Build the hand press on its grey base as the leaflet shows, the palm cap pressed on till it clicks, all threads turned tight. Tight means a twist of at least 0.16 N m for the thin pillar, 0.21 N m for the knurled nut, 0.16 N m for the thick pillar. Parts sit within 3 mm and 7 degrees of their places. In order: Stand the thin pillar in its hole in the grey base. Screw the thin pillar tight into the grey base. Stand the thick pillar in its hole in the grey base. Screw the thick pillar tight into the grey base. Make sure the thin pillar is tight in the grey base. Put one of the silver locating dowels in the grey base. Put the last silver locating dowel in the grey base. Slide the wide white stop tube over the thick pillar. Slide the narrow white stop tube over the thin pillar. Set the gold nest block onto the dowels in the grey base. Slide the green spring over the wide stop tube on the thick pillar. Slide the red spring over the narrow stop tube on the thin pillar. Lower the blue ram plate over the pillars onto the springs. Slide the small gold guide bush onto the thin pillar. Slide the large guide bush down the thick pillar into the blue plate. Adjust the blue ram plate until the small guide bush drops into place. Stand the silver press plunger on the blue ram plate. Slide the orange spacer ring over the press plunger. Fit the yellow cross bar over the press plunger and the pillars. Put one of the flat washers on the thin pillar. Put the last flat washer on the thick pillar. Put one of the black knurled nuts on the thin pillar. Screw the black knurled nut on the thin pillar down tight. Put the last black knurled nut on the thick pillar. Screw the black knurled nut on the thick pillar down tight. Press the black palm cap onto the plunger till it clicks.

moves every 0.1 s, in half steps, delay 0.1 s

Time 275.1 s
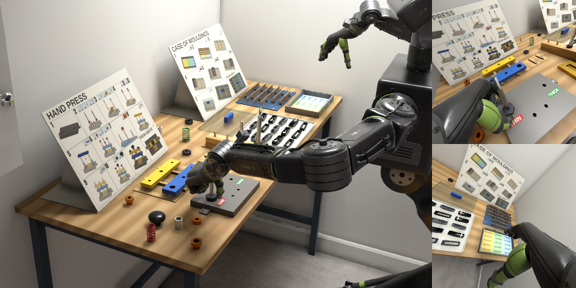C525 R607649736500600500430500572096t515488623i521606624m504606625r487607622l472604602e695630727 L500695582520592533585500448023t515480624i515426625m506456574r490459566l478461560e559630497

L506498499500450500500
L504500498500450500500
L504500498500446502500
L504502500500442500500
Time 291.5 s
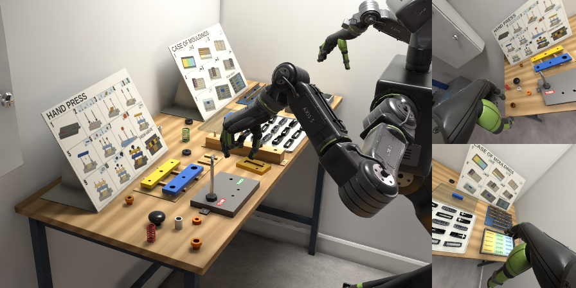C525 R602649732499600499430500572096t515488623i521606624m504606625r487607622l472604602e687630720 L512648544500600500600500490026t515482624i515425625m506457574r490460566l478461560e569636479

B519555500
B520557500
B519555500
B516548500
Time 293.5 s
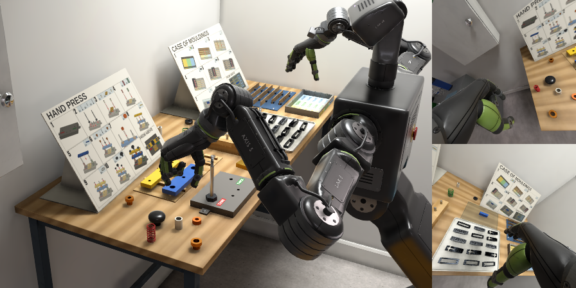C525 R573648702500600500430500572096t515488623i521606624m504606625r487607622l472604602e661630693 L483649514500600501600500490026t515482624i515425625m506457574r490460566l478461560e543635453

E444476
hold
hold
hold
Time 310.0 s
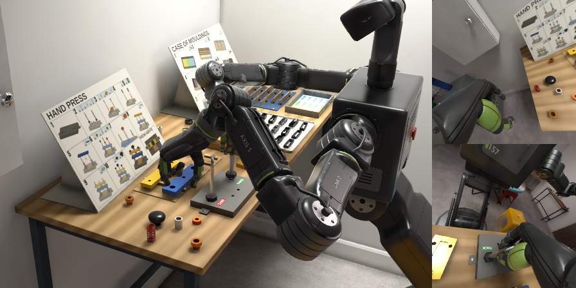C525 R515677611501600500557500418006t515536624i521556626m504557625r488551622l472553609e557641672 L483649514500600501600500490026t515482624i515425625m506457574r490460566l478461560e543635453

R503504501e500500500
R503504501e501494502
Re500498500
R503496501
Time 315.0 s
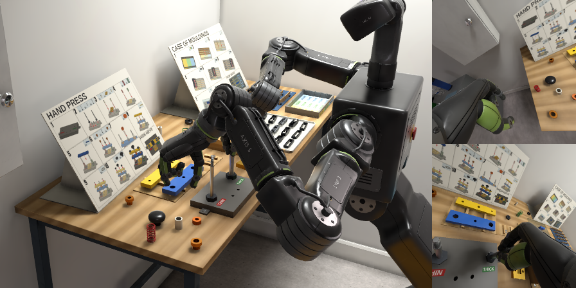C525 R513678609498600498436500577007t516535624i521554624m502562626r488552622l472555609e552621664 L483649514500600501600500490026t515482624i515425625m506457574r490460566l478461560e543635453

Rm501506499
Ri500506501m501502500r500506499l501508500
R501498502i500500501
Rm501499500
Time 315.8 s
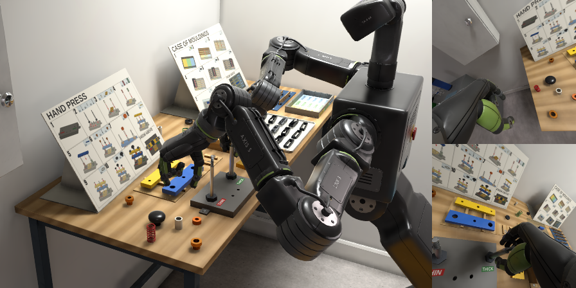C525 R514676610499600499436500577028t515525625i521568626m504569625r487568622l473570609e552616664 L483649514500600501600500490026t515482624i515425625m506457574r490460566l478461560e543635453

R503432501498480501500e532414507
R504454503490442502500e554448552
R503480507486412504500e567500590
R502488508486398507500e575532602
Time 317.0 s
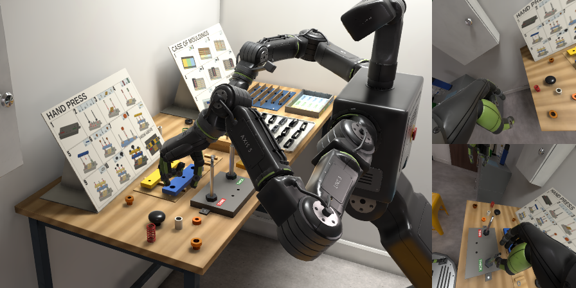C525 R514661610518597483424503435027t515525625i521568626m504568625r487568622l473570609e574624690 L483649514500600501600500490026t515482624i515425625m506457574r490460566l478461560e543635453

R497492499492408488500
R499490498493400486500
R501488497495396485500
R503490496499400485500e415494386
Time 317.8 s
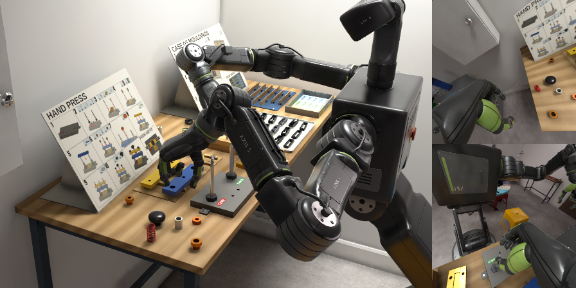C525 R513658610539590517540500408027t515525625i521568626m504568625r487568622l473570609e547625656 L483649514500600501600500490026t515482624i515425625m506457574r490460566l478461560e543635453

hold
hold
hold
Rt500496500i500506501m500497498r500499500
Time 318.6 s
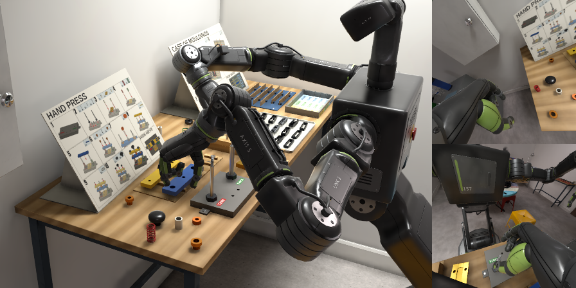C525 R513657611539590518542500409048t515506626i518591627m505548603r488548606l476555603e547625656 L483649514500600501600500490026t515482624i515425625m506457574r490460566l478461560e543635453

Rm501497483r501496473l501491464
Rm500499494l500500481
Rm500500497r500500498
Rr500501496l500501498
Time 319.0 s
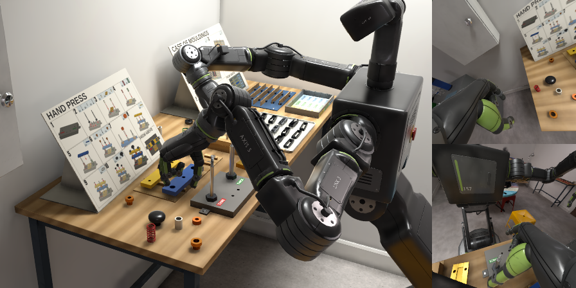C525 R513657611539590518542500409071t515488623i515605624m506543577r490539570l479538561e547625656 L483649514500600501600500490026t515482624i515425625m506457574r490460566l478461560e543635453

Rm500501498r500500498
Rt500502501i500498501r500501498l500500499
R504506498500490500500t500517502i500483502
R505518497500476500500t500516501r500501499e490498474
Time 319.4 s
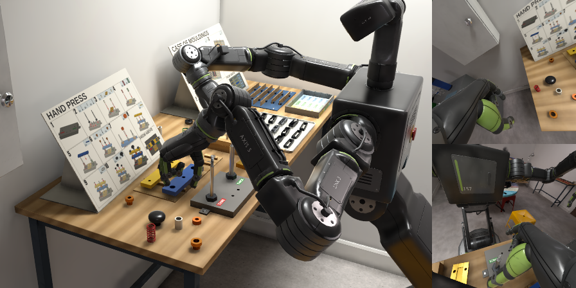C525 R513658611539590519543500410070t515489623i515604624m506544575r490540567l478539560e547625655 L483649514500600501600500490026t515482624i515425625m506457574r490460566l478461560e543635453

R505536496498466501500t500512500i500487500e489494468
R505552496499464503500i500491500e490500469
R505570497501468502500i500490500e489518472
R506580499500474500500t500502498i500489500e491534477
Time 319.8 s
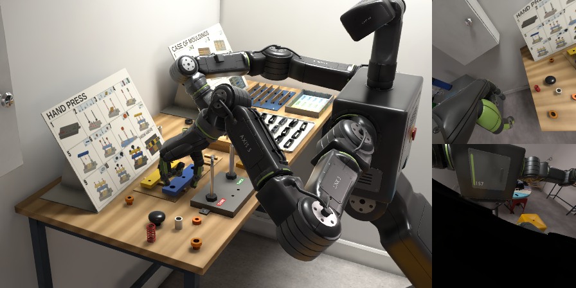C525 R514667610533591527563500422044t515505625i515585626m506544575r490540566l479539560e544626649 L483649514500600501600500490026t515482624i515425625m506457574r490460566l478461560e543635453

R504580500500478500500t500510500i500490500
R503572501500482500500t500512500i500495500
R503556501500488500500t500511500i500497500
R504540500498492501500t500499500i500497500
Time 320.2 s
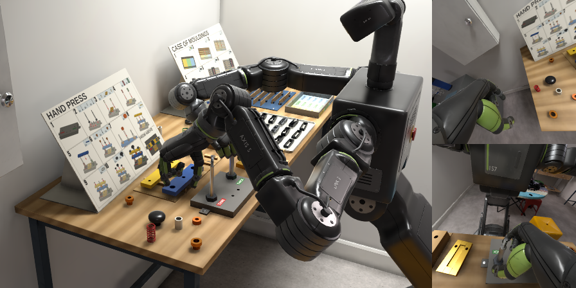C525 R514684610529590531574500433030t515514625i515574626m506544575r490540566l479539560e543634645 L483649514500600501600500490026t515482624i515425625m506457574r490460566l478461560e542635453

R504524500499494503500t500502500i500493499m500500498r500500499l500500499
R503512501t500504500i500499500m500500499r499500500l501500500
Rt500505500r499500500
R502498499500500500500t500501500i500502500m500500501r500500501
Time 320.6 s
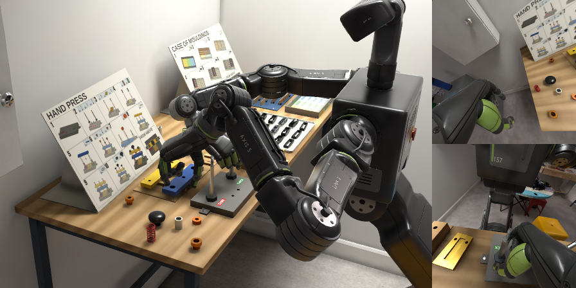C525 R514689610527591532576500435025t515517625i515571625m506544573r490540566l479539559e543636645 L483649514500600501600500490026t515482624i515425625m506457574r490460566l478461560e542635453

Rt500502500i500502500
R503498501
hold
hold
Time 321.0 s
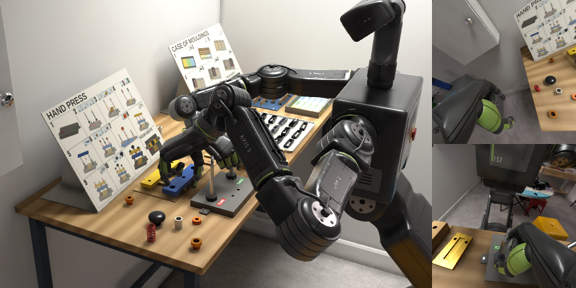C525 R514689610527591532576500435024t515520625i516573626m506544574r490540567l479539560e543636645 L483649514500600501600500490026t515482624i515425625m506457574r490460566l478461560e542635453

R503498501500496500500r500500499
R504498500500476500500e493488477
R506496499500452500500e491470462
R508496498500440500500e492458455
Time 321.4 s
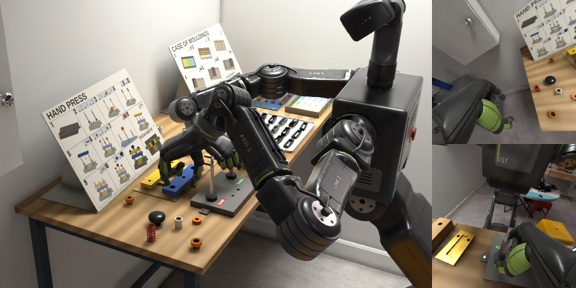C525 R514689610521591536586500450023t516520625i516573626m506544574r490540566l479539560e542633641 L483649514500600501600500490026t515482624i515425625m506457574r490460566l478461560e543635453

R508498498500442500500e493464461
R505496502500464500500e496480478
R504496503
hold
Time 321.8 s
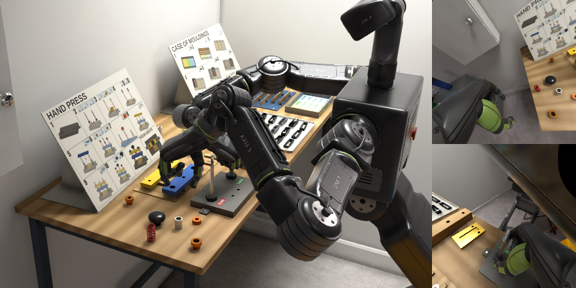C525 R514688610511591541597500475023t516520625i516573626m506544574r490540566l479539560e541628637 L483649514500600501600500490026t515482624i515425625m506457574r490460566l478461560e543635453

hold
hold
hold
R500506500500520500500
R497514499500542500500e502540514 Le504502498
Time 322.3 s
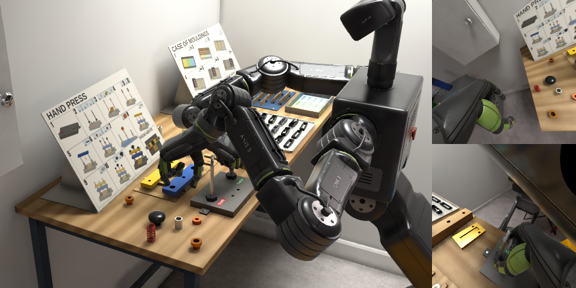C525 R514688610511591541596500474023t516520625i516573626m506544574r490540566l479539560e541629637 L483649514500600501600500490026t515482624i515425625m506457574r490460566l478461560e543635453

R496522502500558500500e507560528
R497528504500562500500e509554533
R499530503501540502500
R502528499
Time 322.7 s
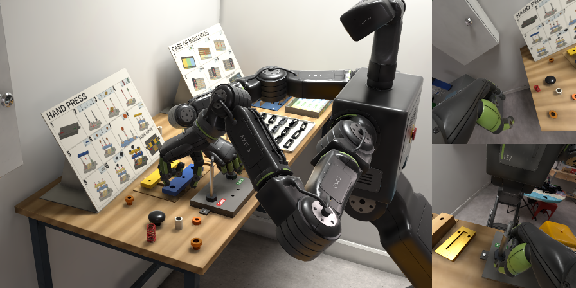C525 R514694610527590533578500437023t516520625i516573626m506544574r490540566l479539560e543639643 L483649514500600501600500490026t515482624i515425625m506457574r490460566l478461560e543635453

R504518498498502501500
R504506498498500501500
hold
hold
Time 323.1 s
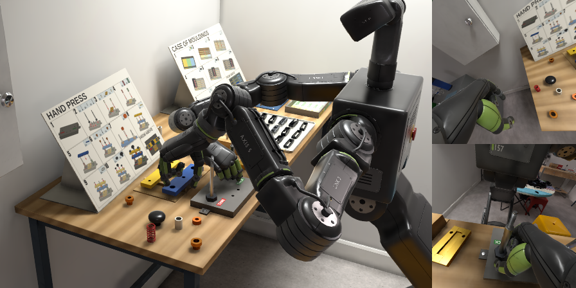C525 R514697609527591532577500436023t516520625i516573626m506544574r490540566l479539560e543641643 L483649514500600501600500490026t515482624i515425625m506457574r490460566l478461560e543635453

R502496504500502500500t499505500i499495500
R501496506
R500498504500504500500t500505500i500494500
R501498502501506502500t500505500i500493500
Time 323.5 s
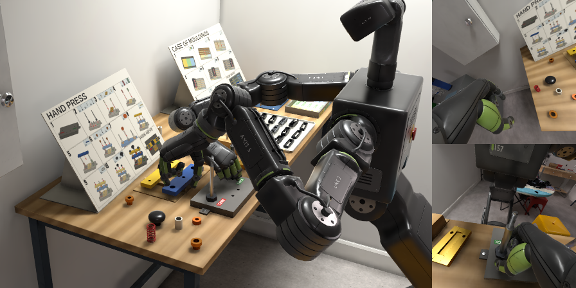C525 R514697610528591532576500435017t515524625i515570626m506544574r490540566l479539560e543641643 L483649514500600501600500490026t515482624i515425625m506457574r490460566l478461560e543635453

R503498501501514502500t500505500i500494500
R502498504500526500500t500505500i500499500
R501498506500558500500t501504499i501493498
R499500507500588500500t502512496i502484495m500500498r500500498l500501498e535504592
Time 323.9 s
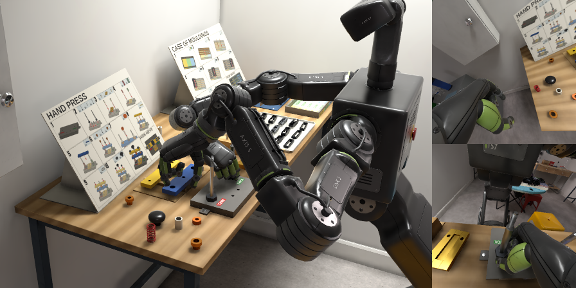C525 R513697610532591528565500424013t514527625i515567626m506544574r490540566l479539560e545642649 L483649514500600501600500490026t515482624i515425625m506457574r490460566l478461560e543635453

R501500511498604501500t503520493i503477492m500500497r500500497l500500497
R503498512498608501500t503523492i504475491m500500497r500500497
R505498511498606501500t503522493m500500497r500500497l501500497e581500619
R504498509498606501500m500500497r500500497e586486607
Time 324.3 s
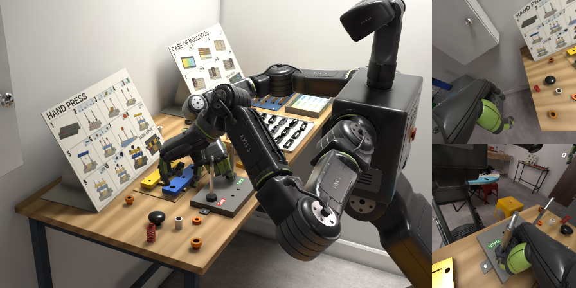C525 R513697610542591499495501400011t514529624i515565626m506544571r490540563l479539557e558643674 L483649514500600501600500490026t515482624i515425625m506457574r490460566l478461560e543635453

R506498508498606501500m500500497r500500497l501501498
R509498509498602501500t504522493m500500497r500500497l500500498
R510498506501588502500
R509498505499572503500m500500497r500501497l500500498e535434528 Le500498500
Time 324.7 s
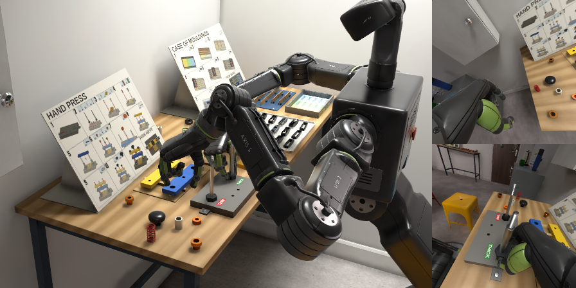C525 R513697611530591470428501430011t514529624i516565626m506544567r490540560l479540554e575636690 L483649514500600501600500490026t515482624i515425625m506457574r490460566l478461560e543635453

R508498503498556501500
R507498501498546501500m500500497l500501499e508442503
R509498500500540500500e508476503
R509498500500540500500t504522493m500501498r499501499l500501499e513510509
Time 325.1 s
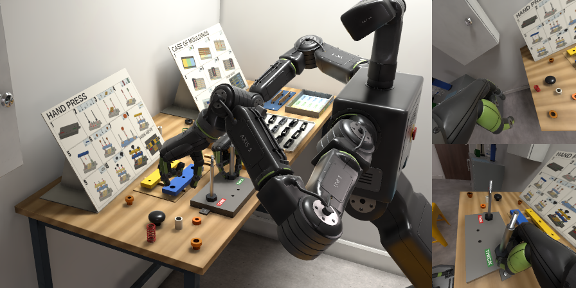C525 R514697611515591461407500464011t514528624i516565626m506544564r490541557l479540552e578625692 L483649514500600501600500490026t515482624i515425625m506457574r490460566l478461560e543635453

R511500499499544498500e518542514
R511500499500556500500e516566510 Le502498499
R511502499500570500500r500501499l500501499e505574502
R512502497500584500500e478570482
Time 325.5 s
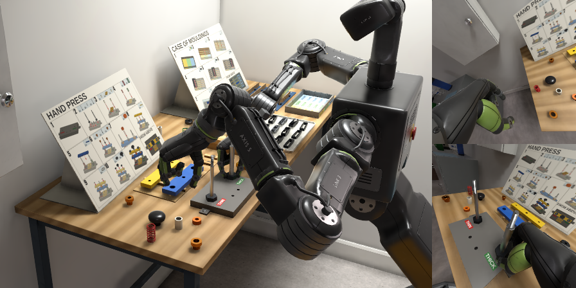C525 R514697611500591458400500500011t515529624i516566626m506545563r490542557l478541551e581636694 L483649514500600501600500490026t515482624i515425625m506457574r490460566l478461560e543635453

R512500497501586502500e458562467
R507498497501556502500e462534472
Re482512486
hold
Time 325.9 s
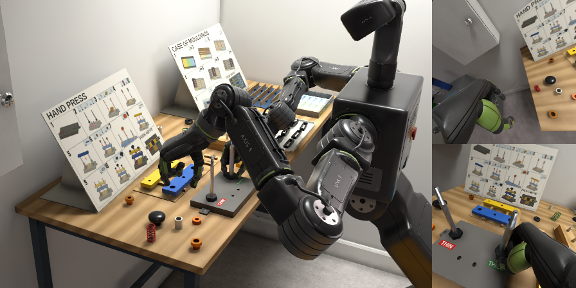C525 R514697611480591462411500546011t515529624i516565626m506545563r490542556l478542551e575644689 L483649514500600501600500490026t515482624i515425625m506457574r490460566l478461560e543635453

hold
hold
R503498501500498500500t504520493i503477492r500501500
R503492501500490500500t502510497i501489497
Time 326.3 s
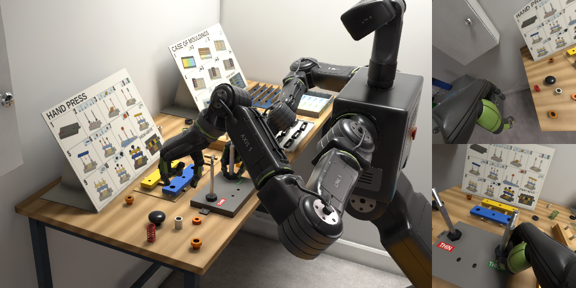C525 R514697611480591463411500546011t515529624i516566626m506545563r490542556l478542551e575644689 L483649514500600501600500490026t515482624i515425625m506457574r490460566l478461560e543635453

R501488502499476498500t499500500i501500500r500499500
R499484503499446498500t500498500i501502500r500499500
R496482502500422500500t500496500i501504500e533434527
R496486502500422500500t500492500i500507500m500499503r500499502l500499502e517428516
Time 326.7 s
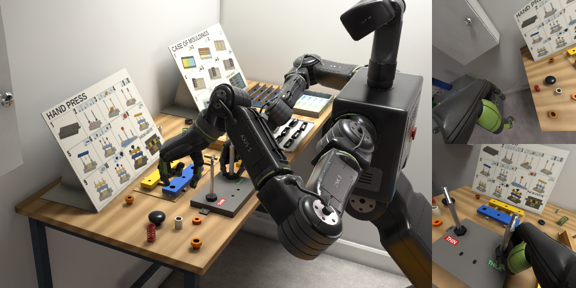C525 R514696611493591459402501519014t515527624i516569626m506545563r490542556l478542551e580637694 L483649514500600501600500490026t515482624i515425625m506457574r490460566l478461560e543635453

R496492502498432501500t500493500i500506499m500500506r500499503l500499503e497432499 Le498500501
R495496503498442501500t500496500i499503499m500500506r500499507l501498506e486440489
R493496503498452501500m500500506r500499506l500500504
R495496503500456500500m500499505l500500502e488502493
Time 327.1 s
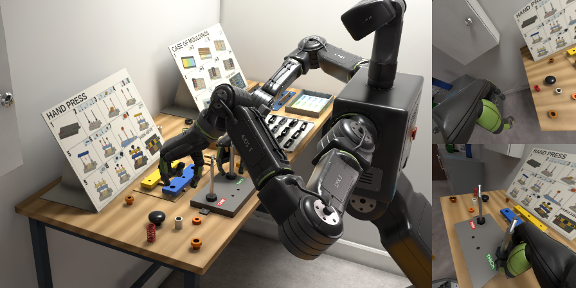C525 R514695611513591460404501471024t515520624i515574625m506545569r490541561l478540555e578624692 L483649514500600501600500490026t515482624i515425625m506457574r490460566l478461560e543635453

R498498501500454500500i500499500m500499504r500500502l500500502
R500500500500444500500m500500502r500500502
R498498496500430500500m500500502r500500502
R497498495500416500500r500500502l500500502
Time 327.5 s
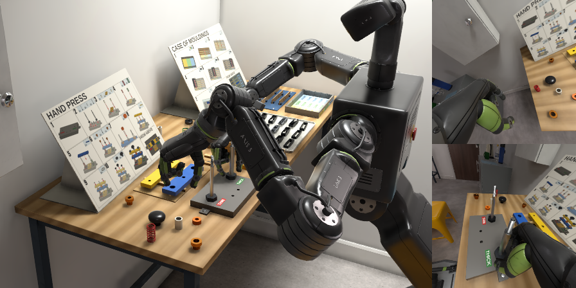C525 R513695611527591467421501438023t515520624i515574625m506544573r490540565l478540557e574635690 L483649514500600501600500490026t515482624i515425625m506457574r490460566l478461560e543635453

R498498492498404501500
R500498491498396501500
R502498490500392500500l501499501e410512394
R503498492500392500500e412498380
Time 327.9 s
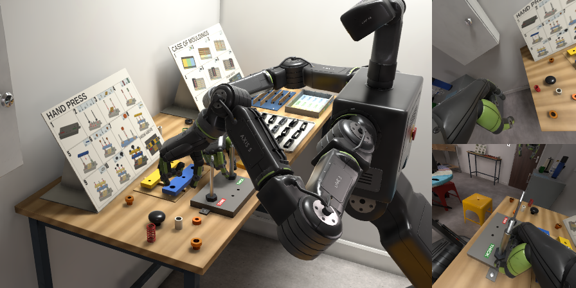C525 R513694610542590491481499402023t515520624i515573625m506543574r490540566l478540559e557643673 L483649514500600501600500490026t515482624i515425625m506457574r490460566l478461560e543635453

R504498494503392501500
R506498495503392501500
R508498494503394501500e452484381
R509506496503394501500e465480393
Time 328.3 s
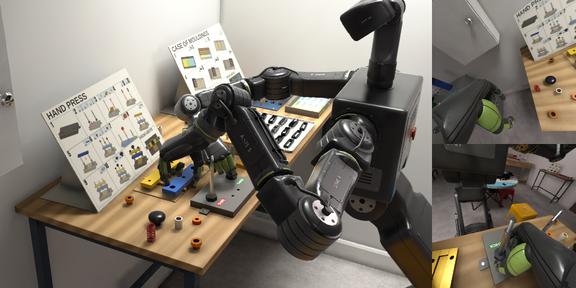C525 R514694609536591522556498417023t515520624i515573625m506543574r490540566l479539560e544641648 L483649514500600501600500490026t515482624i515425625m506457574r490460566l478461560e543635453

R508514498504392503500e478474413
R507514501503420501500e488478442
R504506505503462501500
hold
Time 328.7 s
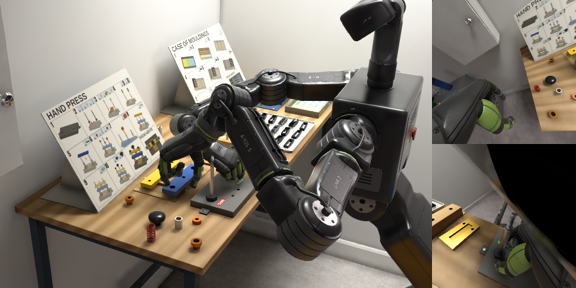C525 R514697609515591539594499467023t515520624i515573625m506543574r490540566l479539560e541637636 L483649514500600501600500490026t515482624i515425625m506457574r490460566l478461560e543635453

hold
hold
hold
hold
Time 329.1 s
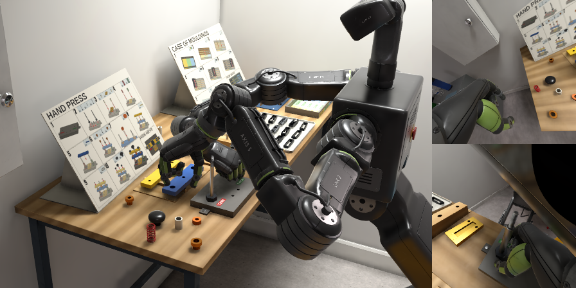C525 R514697610514591540595500469023t515520624i515573625m506543574r490540566l479539560e541637636 L483649514500600501600500490026t515482624i515425625m506457574r490460566l478461560e543635453

Rt500504500i500496500
R502500499501502502500
R502500499501506502500t500504500
R503498501500508500500t500504500i500496500
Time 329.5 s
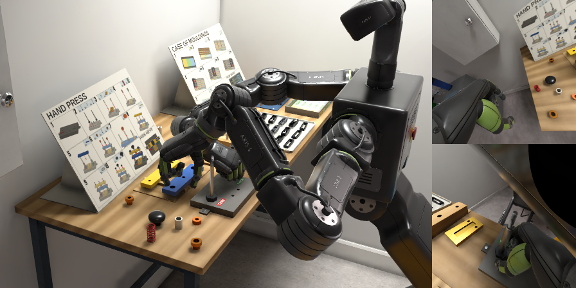C525 R514697609513591540595500467018t515524624i515570625m506543574r490540566l479539560e541637636 L483649514500600501600500490026t515482624i515425625m506457574r490460566l478461560e543635453

R502498504500514500500i500496500
R499498503500526500500t500503500i500496500e504514509
R497498504500560500500t500504500i500496500
R497500508500594500500i500501500
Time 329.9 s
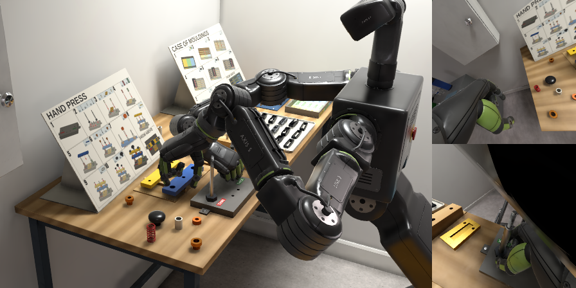C525 R514697609520590538588500452014t515526624i515568625m506543574r490540566l479539560e542640639 L483649514500600501600500490026t515482624i515425625m506457574r490460566l478461560e543635453

R496500511499612503500t501504499i500495499m500500499
R499498512499614503500t503513496i502487496m500500497r500500497l500500498
R501498511498614501500t503520494i503478493
R501498511498616501500t503521493i503478492m500500497r500500497l501500497e577508629
